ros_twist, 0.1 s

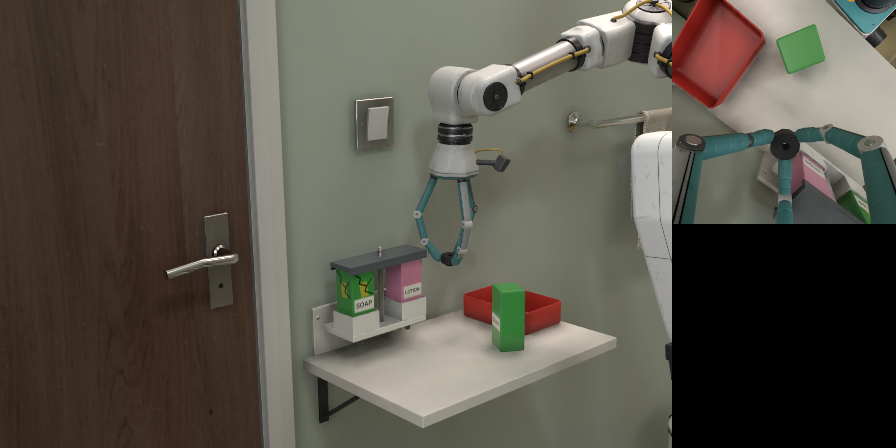R 521 14 958, 5 0 -100, -22 98 -1, 26, tips 0 -18 198, 17 10 199, -17 11 199. Camera -567 992 1351, 81 -55 -22, -57 -82 -3

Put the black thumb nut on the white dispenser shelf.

twist: {linear: {x: 0.024, y: -0.017, z: -0.228}, angular: {x: 0.05, y: 0.13, z: -1.39}}
gripper: {position: 0.011}
thumb: {thumb_x: 0.000, thumb_y: 0.000, thumb_z: 0.000}
index: {index_x: 0.000, index_y: 0.000, index_z: 0.000}
middle: {middle_x: 0.000, middle_y: 0.000, middle_z: 0.000}
